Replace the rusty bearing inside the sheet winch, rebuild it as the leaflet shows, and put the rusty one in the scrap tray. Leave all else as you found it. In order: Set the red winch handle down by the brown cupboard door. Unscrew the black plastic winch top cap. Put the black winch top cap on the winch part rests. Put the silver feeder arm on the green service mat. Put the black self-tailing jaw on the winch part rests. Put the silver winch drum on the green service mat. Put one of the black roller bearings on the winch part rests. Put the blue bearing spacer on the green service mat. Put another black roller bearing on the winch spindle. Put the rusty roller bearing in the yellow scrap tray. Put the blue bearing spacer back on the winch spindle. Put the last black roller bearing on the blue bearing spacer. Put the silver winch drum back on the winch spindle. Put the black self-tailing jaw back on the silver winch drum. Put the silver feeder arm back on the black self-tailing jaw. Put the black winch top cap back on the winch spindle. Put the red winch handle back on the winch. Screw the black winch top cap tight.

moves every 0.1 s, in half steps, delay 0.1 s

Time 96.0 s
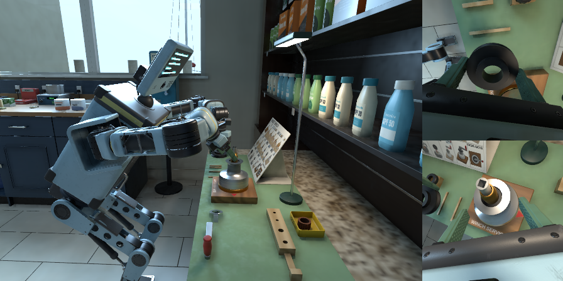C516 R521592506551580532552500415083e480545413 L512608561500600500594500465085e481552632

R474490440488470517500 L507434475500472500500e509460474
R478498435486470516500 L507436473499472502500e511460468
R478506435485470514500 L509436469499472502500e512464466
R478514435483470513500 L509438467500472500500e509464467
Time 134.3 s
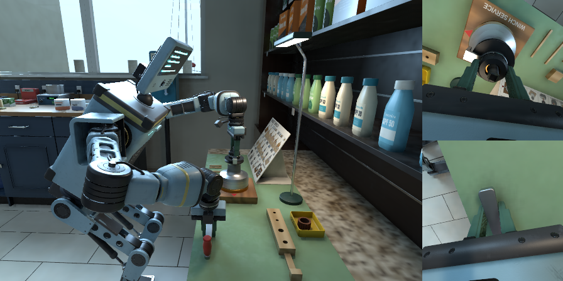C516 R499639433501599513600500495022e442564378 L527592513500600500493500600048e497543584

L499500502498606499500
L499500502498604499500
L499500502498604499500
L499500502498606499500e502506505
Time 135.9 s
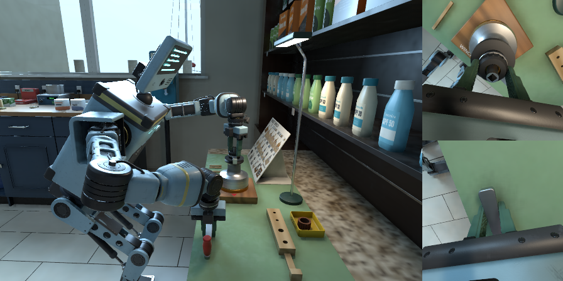C516 R499639433501599513600500495022e442563379 L527592513499600500555500416048e498549584

L503500503501554498500
L503500503499556497500
L503500503499556497500
L503500503498556499500
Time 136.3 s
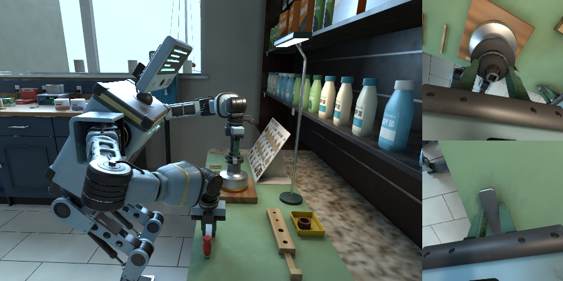C516 R499639433501599513600500495022e442563379 L527592513499600500511500401048e498549583

L503500503500552500500
L501500503500540500500
L501500503498528499500e500494506
L500500500500492500500
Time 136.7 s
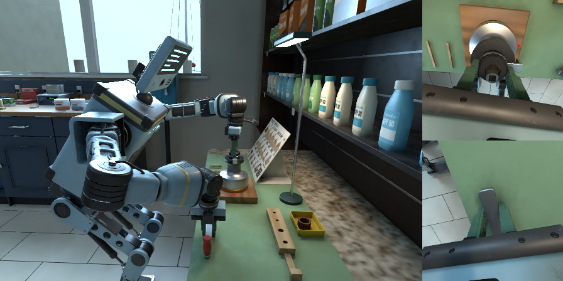C516 R499639433501599513600500495022e442563379 L527592513499600500478500402048e498550583

hold
hold
hold
hold
R500482500 L500500500500496500520
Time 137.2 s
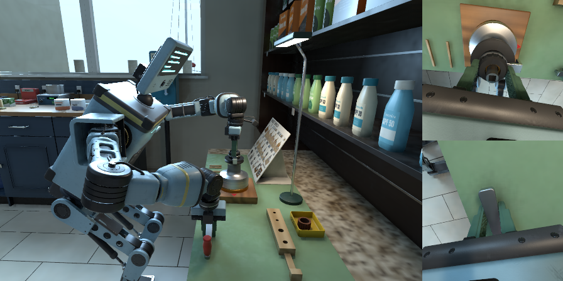C516 R499639433501599513600500495022e442564378 L527592513499600500482500402048e498549583

R500462500 L500498500
R501442503 L500496500
R503430510498500499500 L500494500
R509428522496500501500 L500484500
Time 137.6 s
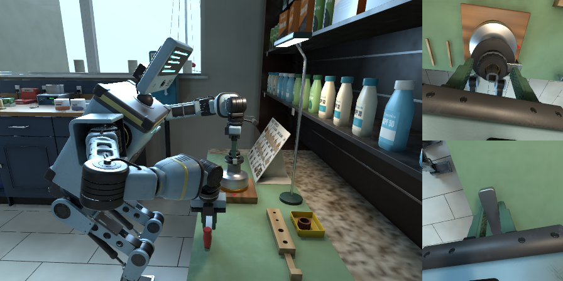C516 R499630433501599513600500495022e441562378 L527592513499600500484500401068e498549583

R516432538 L499470502
R520440552497500501500e549470524 L499452504
R522446559496500501500 L499442508
R526448560 L495448526e493468519
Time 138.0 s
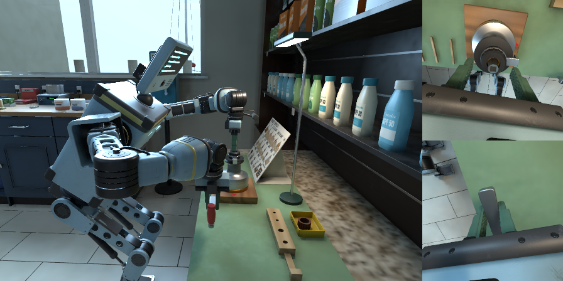C516 R502618441500599511600500495022e448557381 L527586513499600500484500401068e497546583

R525450562496498501500 L489464549e490466547
R525450562 L487480567e486472569
R523450561 L484494577
R526446560498500499500e549466547 L484494581
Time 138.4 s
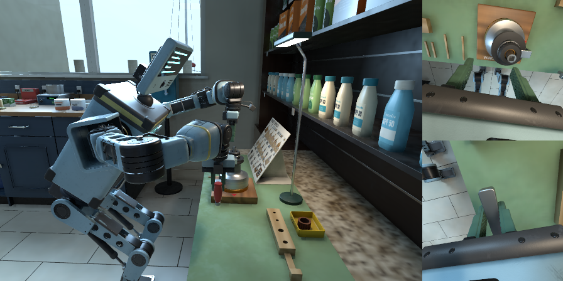C516 R508605455500600508600500496022e460552389 L525577525500600500484500401068e495539592

R523450561496500501500e548462551 L484492581
R525450562496500501500 L483488579500500500500
R524452559496500501500 L484482577e469482570
R526448560496500499500 L484468575e464474566
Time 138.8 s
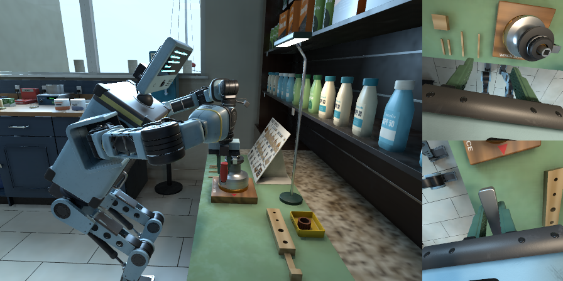C516 R514594468500600506600500495022e471545400 L521575542500600500484500401068e491539609

R523450561496500499500 L485462573e465478558
R525450562 L487462567500502500500
R525454562497500501500 L490464560
R525462566496500501500 L490472545
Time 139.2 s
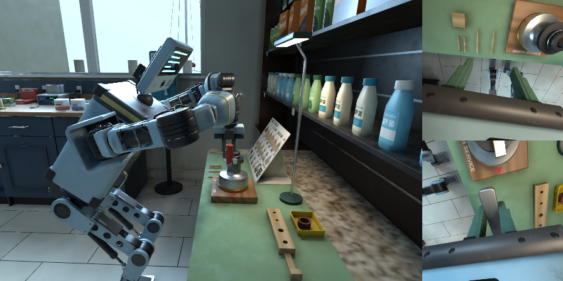C516 R519583482500600503600500495022e479538413 L518567557500600500484500401068e483535622

R529472569 L492480533
R527486567496500499500 L496490518
R525496562
R521504550
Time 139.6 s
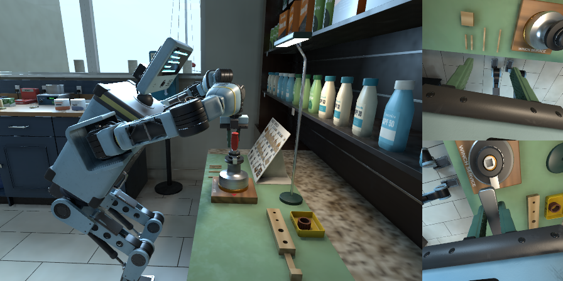C516 R525578496500600500600500495022e485535430 L517564563500600500484500401068e480534627

R515506535500500500500
R507504517
hold
hold
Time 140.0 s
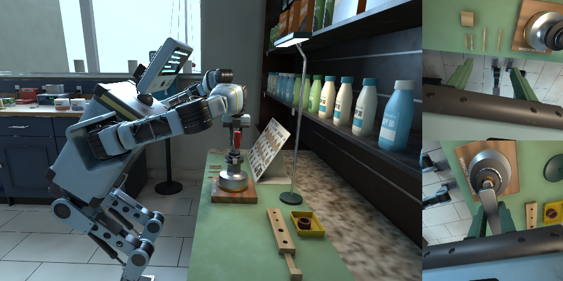C516 R528579503500600500600500495022e488535438 L517564563500600500484500401068e480534627

R500500500497498501500
R499500502489498507500
R499500504480498510500
R500500506474498512500
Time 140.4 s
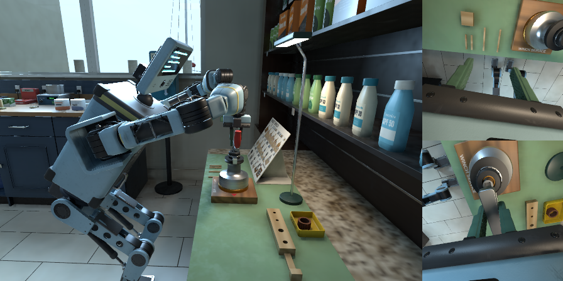C516 R528579503497600495600503496022e488535440 L517564563500600500484500401068e480534626

R500502506478498515500
R500502506481500517500e501494558
R501502504481502517500e496488560
R501500504479504516500e494486570
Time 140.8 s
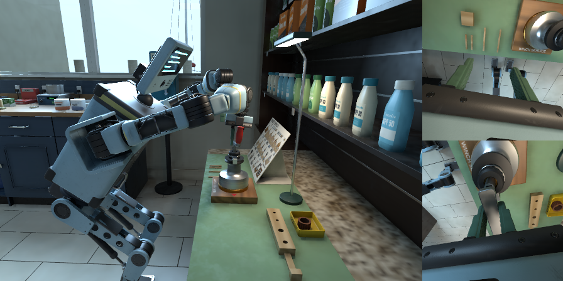C516 R528579504486597480599514495022e489534453 L517564563500600500484500401068e480534626

R501502503483502513500
R501506503489500507500e493496532
hold
R503510503
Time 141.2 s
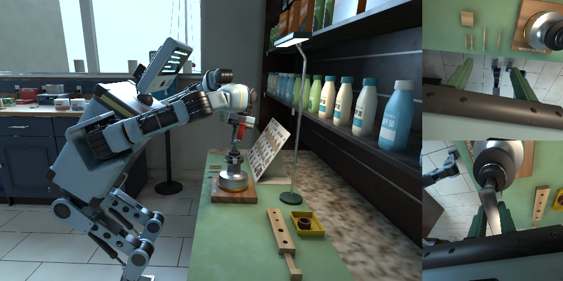C516 R528579504478593471598521492022e488532465 L517564563500600500484500401068e480534626

R503512503504500495500
R502514501510498489500 L502500501
R499510496516498484500
R499512496516498484500
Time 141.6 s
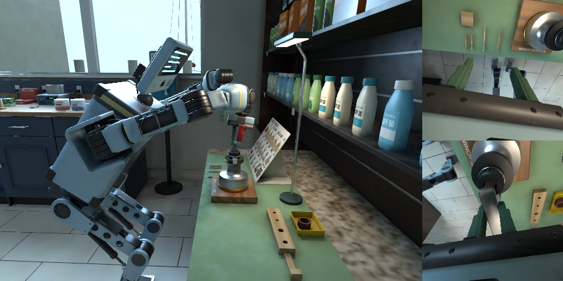C516 R529580505483596476599516494022e488531462 L517564563500600500484500401068e480534627

R499512497516498484500
R497512497514498486500
R497510497508498490500
hold
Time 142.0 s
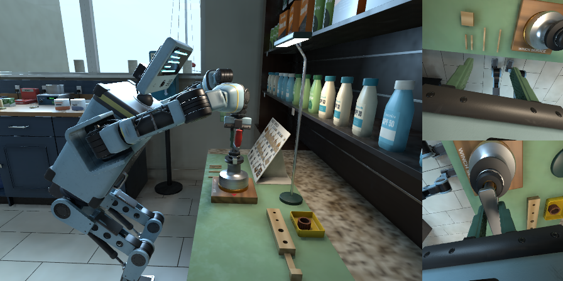C516 R528582504494599487600505497022e487529450 L517564563500600500484500401068e480534626

R500506500500500500500
hold
hold
R499506497501500498500
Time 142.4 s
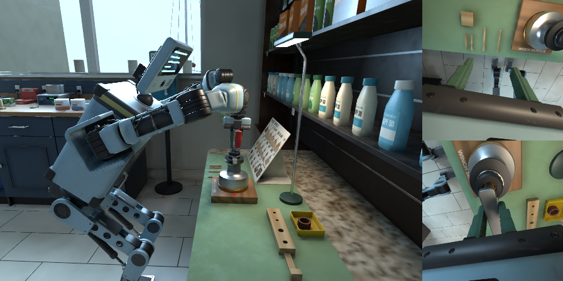C516 R528582504495599488600505497022e487529448 L517564563500600500484500401068e480534626

R499510497504500495500
R499514497505500493500
R499518497502500494500
R501514498
